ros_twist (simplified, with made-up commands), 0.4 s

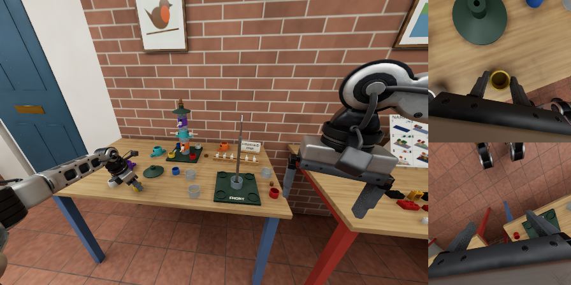R 397 -74 275, 0 0 -100, 0 100 0, 110. L 459 575 26, 33 -9 -94, -26 -96 0, 45. Base. Camera 124 36 498, 83 36 -43, 40 -92 0

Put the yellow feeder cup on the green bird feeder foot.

right_twist: {linear: {x: 0.000, y: 0.000, z: 0.000}, angular: {x: 0.00, y: 0.00, z: 0.00}}
right_gripper: {position: 0.110}
left_twist: {linear: {x: -0.001, y: 0.000, z: 0.012}, angular: {x: 0.00, y: 0.00, z: 0.00}}
left_gripper: {position: 0.034}
cmd_vel: {linear: {x: 0.000, y: 0.000}, angular: {z: 0.000}}
